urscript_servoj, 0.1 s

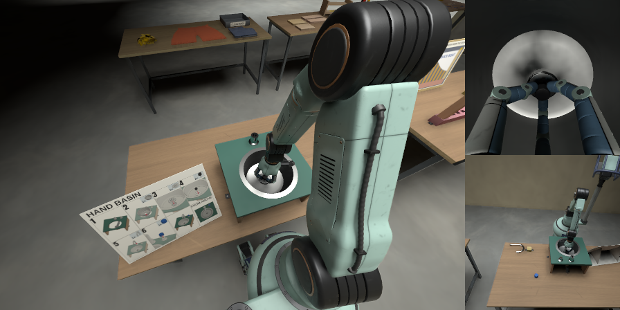R joints 9 24 135 6 14 -150, 317 -52 116, -1 1 -100, -71 71 1, 20, tips 0 -17 146, 16 8 146, -15 10 146. Torso joints 285. Base. Camera 41 190 784, 54 -16 -83, -28 -96 0
servoj([0.1562, 0.4133, 2.3586, 0.1008, 0.2517, -2.6094])
rq_move(220)
set_thumb([0.000, -0.017, 0.146])
set_index([0.016, 0.008, 0.146])
set_middle([-0.015, 0.010, 0.146])
set_torso([0.285])
set_base([0.000, 0.000, 0.0000])

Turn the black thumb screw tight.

servoj([0.1580, 0.4123, 2.3532, 0.0862, 0.2660, -2.1518])
rq_move(247)
set_thumb([0.000, -0.002, 0.138])
set_index([-0.005, -0.002, 0.133])
set_middle([0.004, -0.004, 0.133])
